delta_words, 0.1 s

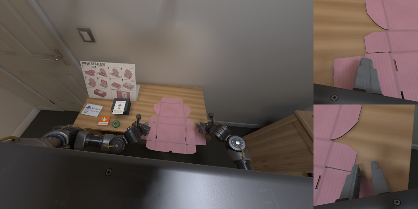R 308 740 312, -14 80 58, 96 -3 29, 20. L -74 726 306, 27 74 62, 92 -1 -38, 0. Base. Head 6 57. Camera 1557, 0 84 54, 100 0 0

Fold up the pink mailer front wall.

R left 9 up 3 near 2 tipnear 2 ccw 17 L right 29 up 1 near 51 tipaway 2 cw 9 tipright 1 B500500500 E499500
